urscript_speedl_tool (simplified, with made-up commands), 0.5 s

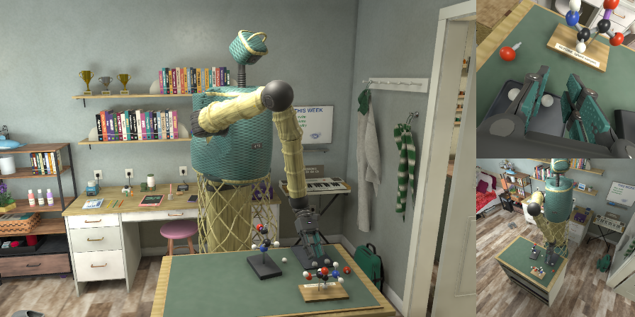R 298 692 1176, 19 71 -68, -96 0 -27, 30. Camera 769, 0 25 97, 100 1 0

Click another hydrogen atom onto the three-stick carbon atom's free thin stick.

speedl(in_tool([-0.010, -0.003, 0.009, 0.00, 0.00, 0.00]), a=5)
rq_move(188)
